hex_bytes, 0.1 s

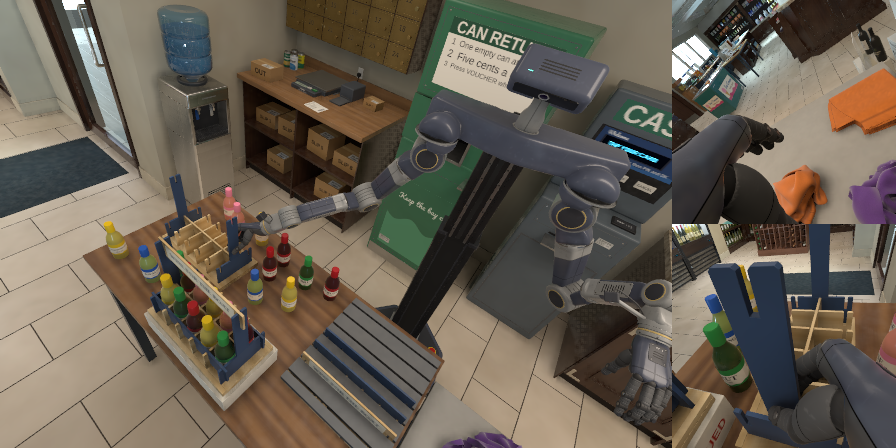R -226 893 775, -44 72 -55, -77 1 64, 1, tips 15 39 124, 24 55 126, 6 55 125, -10 43 56, -22 41 51. L 735 666 278, -11 97 -21, 44 24 86, 96, tips 15 12 123, 21 -106 124, 4 -106 125, -13 -107 122, -28 -104 102. Base. Camera 1013, 11 67 73, 99 -15 0

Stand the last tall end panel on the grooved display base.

800800800800800800FFF800800800800800800800800800800800800800800800800800800800800800000800800800800800800800800800800800800800800800800800800
